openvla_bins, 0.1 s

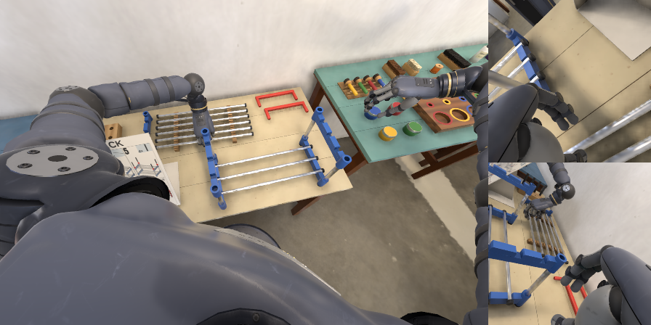R 410 -163 553, -33 33 88, -89 -42 -17, 36, tips 15 21 124, 24 72 126, 6 72 125, -10 40 66, -21 39 60. L -173 -108 752, -4 25 97, -17 -96 24, 32, tips 15 -24 124, 23 -70 125, 6 -70 125, -10 -40 66, -22 -39 60. Base. Head 25 63. Camera 684, 0 -45 -89

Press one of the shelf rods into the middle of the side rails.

128 128 128 128 128 128 95 128 128 128 128 128 128 128 128 128 128 128 128 128 128 128 128 128 128 128 128 128 67 128 126 128 128 129 128 128 129 128 128 128 128 128 128 128 128 128 128 128 128
